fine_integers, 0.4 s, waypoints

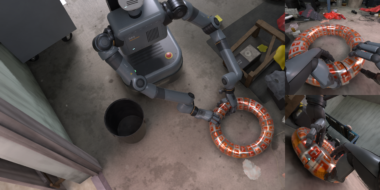R 597 200 63, 44 32 -84, 59 60 54, 58, tips 17 9 124, 27 84 125, 6 84 125, -16 84 121. L 558 292 61, 2 -56 -83, -85 -44 27, 63, tips 17 -6 124, 27 -86 125, 6 -85 125, -16 -90 121. Camera 1061 -191 1995, -39 3 -92, 40 91 -14
59680,19955,6264,10803,25419,7073,5840,1688,897,12401,2691,8374,12498,560,8400,12468,-1594,8434,12119,55802,29160,6052,22767,-12717,4124,6282,1718,-606,12362,2712,-8583,12459,560,-8493,12459,-1643,-8961,12050

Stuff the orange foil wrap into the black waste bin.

59676,20047,5929,10742,25500,7076,5797,1684,975,12300,2698,8404,12482,560,8439,12459,-1598,8390,12113,55441,29207,5324,22791,-12599,4019,4287,1780,-2347,12269,2560,-7243,12381,560,-7631,12364,-1656,-9024,12137
